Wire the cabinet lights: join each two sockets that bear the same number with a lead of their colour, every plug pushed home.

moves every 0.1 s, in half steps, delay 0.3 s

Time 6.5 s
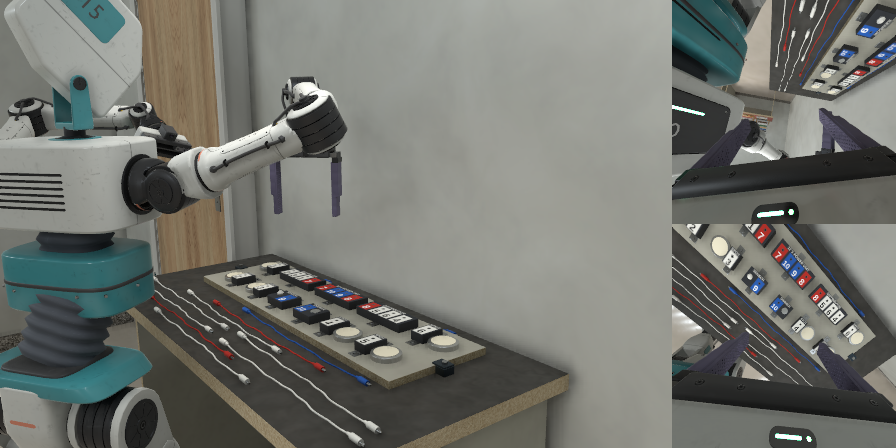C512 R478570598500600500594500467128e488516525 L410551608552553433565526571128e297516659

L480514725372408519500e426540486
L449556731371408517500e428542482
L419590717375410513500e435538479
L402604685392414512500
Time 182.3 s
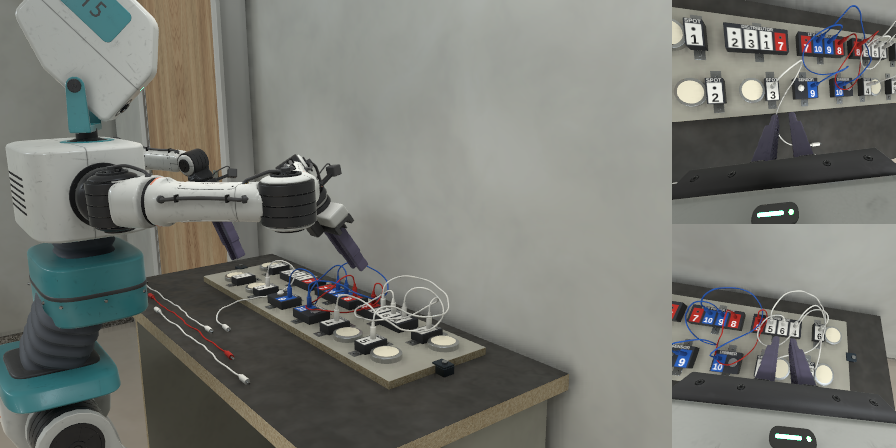C512 R507597587548582532557498418019e477543491 L429607648539592492559469426019e337543689

L495502460473478512500
L496504461472478510500
L498504460472476510500
L501506460472476510500e503508500
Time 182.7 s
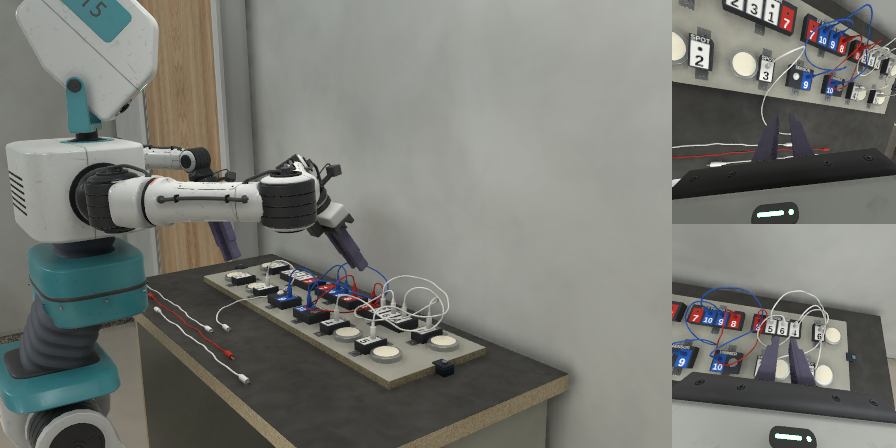C512 R507597587548582532557498418019e477543491 L427605638533592479576461448019e339544689

L501508460473476512500e507506499
L499512462473476512500
L499512462472476510500
L499512462472476510500
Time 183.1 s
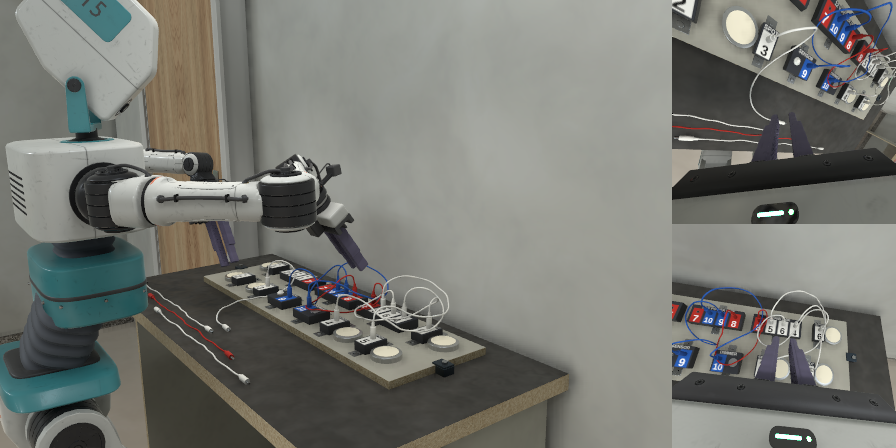C512 R507597587548582532557498418019e477543491 L427607629531589465587459472019e340546689

L501512460473478512500
L501514460473478512500
L500518463472476510500
L499520464472476510500
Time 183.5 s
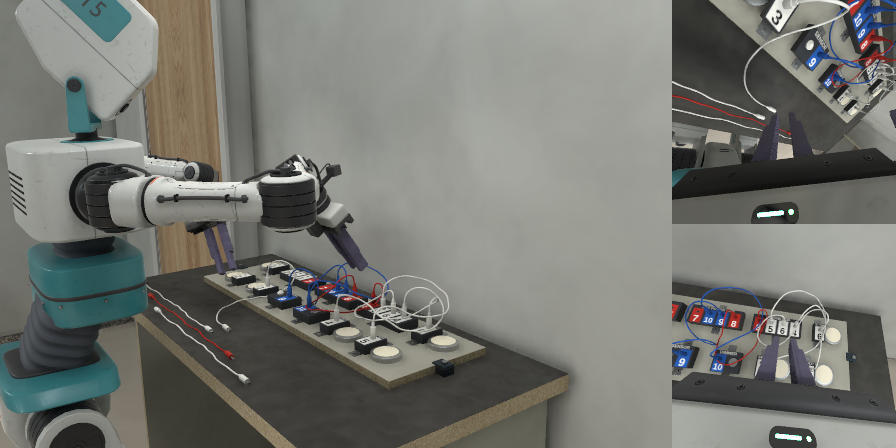C512 R507597587548582532557498418019e477543491 L427609621531583453593464496019e340549689

L499520467472476510500
L499524467473476512500
L500528469473476512500
L500532472474476509500
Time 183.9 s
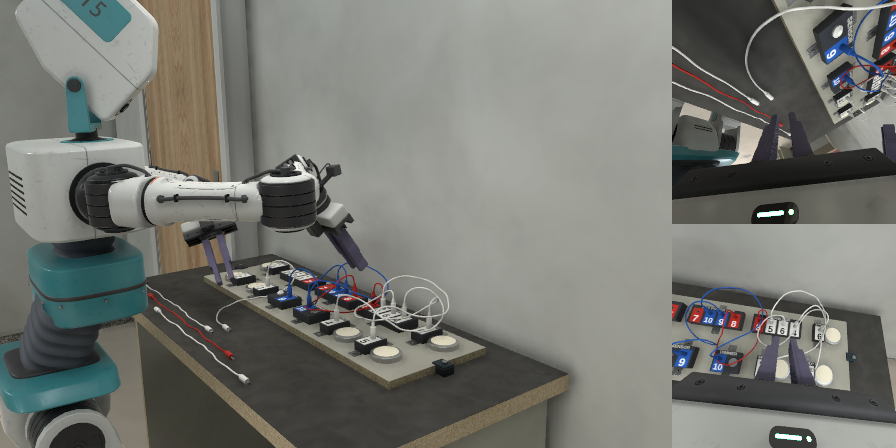C512 R507597587548582532557498418019e477543491 L427613612533574442594473520019e340554688

L499534477474476509500
L499538483473476512500
L499540490475478511500e486526493
L500536497484486506500
